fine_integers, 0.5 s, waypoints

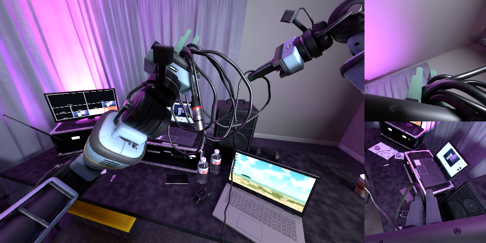R 628 -89 672, 49 68 -55, 86 -28 42, 5. L 487 92 760, 66 -26 70, 22 -83 -51, 11. Head 14 23. Camera 139 23 701, 89 23 -39, 25 -97 0
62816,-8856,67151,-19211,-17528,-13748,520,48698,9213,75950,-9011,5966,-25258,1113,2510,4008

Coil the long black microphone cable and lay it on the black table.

62401,-359,76272,-14378,-23958,-16586,0,48716,9206,75992,-9161,5546,-24828,0,2539,4011
